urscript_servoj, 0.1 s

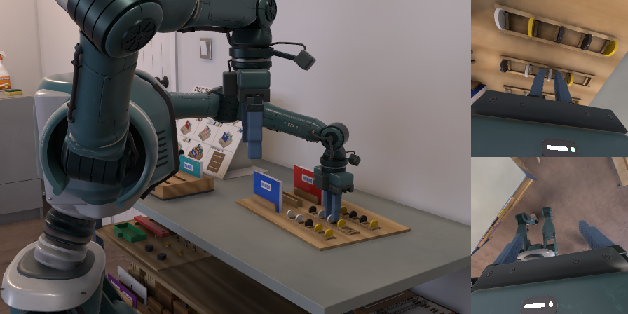R joints -13 133 49 124 -40 87 -123, 290 -200 338, 0 0 -100, 0 -100 0, 110. L joints 84 46 -97 74 -91 78 52, 546 323 32, 0 1 -100, 41 -91 -1, 20. Torso joints 357. Base. Camera 203 -1163 546, 6 97 -23, 100 -6 0
servoj([-0.2310, 2.3254, 0.8552, 2.1599, -0.6928, 1.5183, -2.1511]) # right
rq_move(0) # right
servoj([1.4629, 0.8065, -1.6980, 1.2841, -1.5962, 1.3576, 0.9064]) # left
rq_move(208) # left
set_torso([0.357])
set_base([0.000, 0.000, 0.0000])

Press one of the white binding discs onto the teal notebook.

servoj([1.4632, 0.8084, -1.6982, 1.2873, -1.5967, 1.3575, 0.9084]) # left
set_base([0.000, 0.000, 0.0001])
